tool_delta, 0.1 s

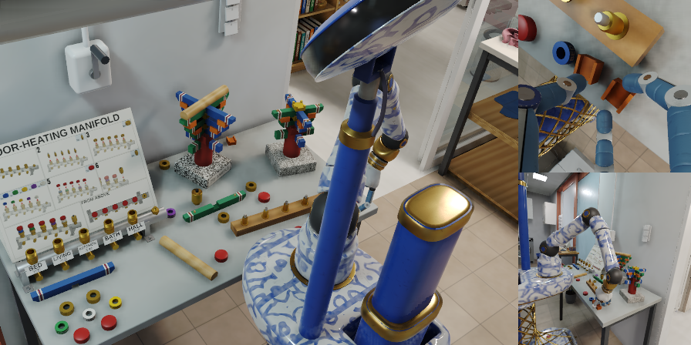R 360 1188 1291, -45 85 -25, 74 52 43, 42, tips 0 -29 147, 25 14 147, -25 14 147. Base. Camera 1964, 6 64 76, 100 -9 0

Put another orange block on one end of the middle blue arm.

R500505509500500500499t500502500i498499500m501500500 B500500500
